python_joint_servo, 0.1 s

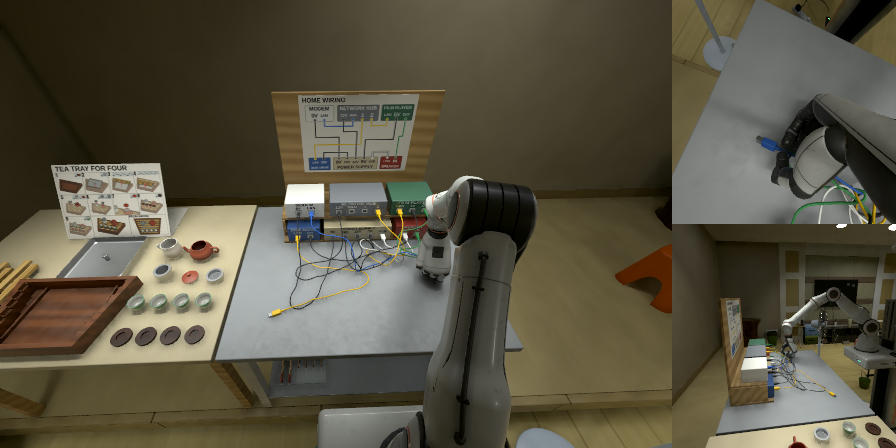R joints 18 43 88 -25 62 165, 654 -245 15, 51 -23 -83, -83 14 -54, 2, tips 24 49 154, 26 82 156, 9 62 105, -14 57 94, -31 56 85. Torso joints 520. Base. Head -2 42. Camera 26 153 794, 74 -3 -67, -3 -100 0
arm.servo_j([0.309, 0.750, 1.534, -0.443, 1.076, 2.887])
arm.gripper.move(0.002)
arm.move_thumb(0.024, 0.049, 0.154)
arm.move_index(0.026, 0.082, 0.156)
arm.move_middle(0.009, 0.062, 0.105)
arm.move_ring(-0.014, 0.057, 0.094)
arm.move_little(-0.031, 0.056, 0.085)
torso.move(0.520)
base.move(0.000, 0.000, 0.000)
head.move(-0.034, 0.732)

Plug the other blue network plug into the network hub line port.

arm.servo_j([0.308, 0.769, 1.508, -0.455, 1.106, 2.877])
arm.gripper.move(0.000)
arm.move_thumb(0.024, 0.051, 0.154)
arm.move_index(0.026, 0.083, 0.156)
arm.move_middle(0.008, 0.062, 0.106)
arm.move_little(-0.030, 0.056, 0.084)
